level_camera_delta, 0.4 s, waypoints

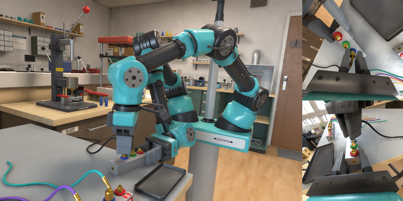R -5 246 559, -69 12 -71, -72 0 70, 35. L -57 208 514, -1 100 -1, -4 -1 -100, 17. Camera 268, 1 15 99, 100 -6 0

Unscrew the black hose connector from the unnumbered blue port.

R500500500500500500466 L500500500500582500513
